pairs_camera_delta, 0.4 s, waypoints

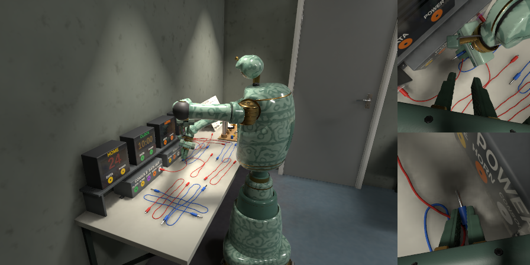R -109 179 1642, -27 96 -1, -78 -21 59, 12. L -91 -1 1514, -5 78 62, 98 -8 18, 26. Base. Camera 753, -2 -94 -34

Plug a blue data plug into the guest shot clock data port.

R: position x=-8 y=+1 z=+5 rotation rx=+0.0 ry=+0.0 rz=-1.1 grip=-12 | L: position x=-1 y=+0 z=+0 rotation rx=+0.1 ry=-0.1 rz=+0.0 | base forward=+0 left=+0 turn_left=+0.0
